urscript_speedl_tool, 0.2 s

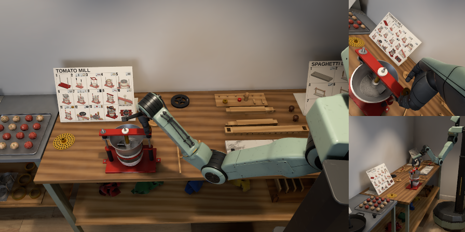R -141 902 826, 0 100 0, -23 0 97, 29, tips 19 21 148, 20 88 150, 8 52 89, -13 49 79. Base. Camera 1948, -1 72 70, 100 2 0

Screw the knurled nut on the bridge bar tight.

speedl(in_tool([0.042, 0.061, 0.000, 0.00, 0.00, 0.00]), a=5)
rq_move(220)
set_thumb([-0.004, 0.006, 0.001])
set_index([0.000, 0.000, 0.000])
set_middle([0.000, 0.000, 0.000])
set_ring([0.000, 0.000, 0.000])
set_base([0.000, 0.000, 0.00])
